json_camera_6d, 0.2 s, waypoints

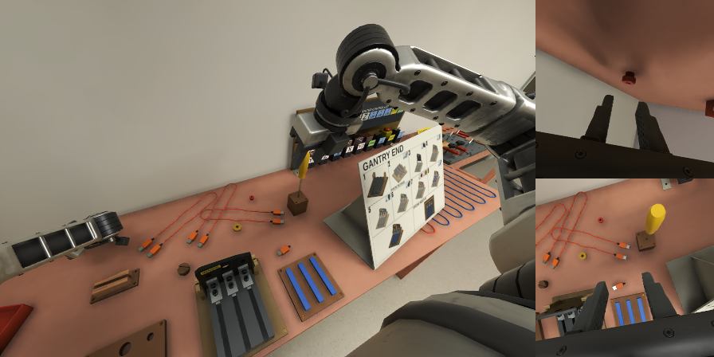R 88 -41 400, -15 49 86, 91 -26 31, 44. L -589 188 529, -86 33 38, -9 64 -76, 30. Base. Camera 536, 0 -76 -64
{"right": {"position": [0.088, -0.041, 0.400], "rotation": [-0.374, -0.831, 0.411, 0.915, -0.258, 0.310], "gripper": 0.044}, "left": {"position": [-0.589, 0.188, 0.529], "rotation": [0.497, 0.691, 0.525, -0.094, 0.644, -0.759], "gripper": 0.030}, "base": [0.000, 0.000, 0.000]}

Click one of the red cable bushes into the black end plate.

{"right": {"position": [0.088, -0.041, 0.400], "rotation": [-0.374, -0.831, 0.411, 0.915, -0.258, 0.310], "gripper": 0.044}, "left": {"position": [-0.593, 0.192, 0.533], "rotation": [0.496, 0.694, 0.521, -0.103, 0.643, -0.759], "gripper": 0.030}, "base": [0.000, 0.000, 0.000]}
